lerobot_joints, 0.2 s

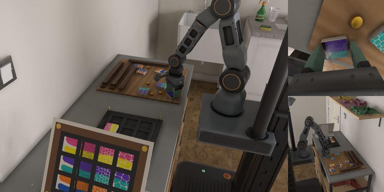R joints 17 13 141 1 26 -58, 332 -83 35, 0 0 -100, 65 -76 0, 62. Torso joints 489. Base. Camera 221 1071 737, 19 -82 -54, -97 -25 4
{"j1.pos": 17.1, "j2.pos": 12.9, "j3.pos": 141.4, "j4.pos": 0.6, "j5.pos": 25.7, "j6.pos": -58.0, "grip.pos": 66, "t1.pos": 489.3, "forward.pos": 0.0, "left.pos": 0.0, "turn_left.pos": 0.0}

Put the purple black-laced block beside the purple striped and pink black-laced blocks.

{"j1.pos": 16.8, "j2.pos": 14.0, "j3.pos": 141.5, "j4.pos": 0.0, "j5.pos": 24.3, "j6.pos": -57.1, "grip.pos": 23, "t1.pos": 489.3, "forward.pos": 0.0, "left.pos": 0.0, "turn_left.pos": 0.0}
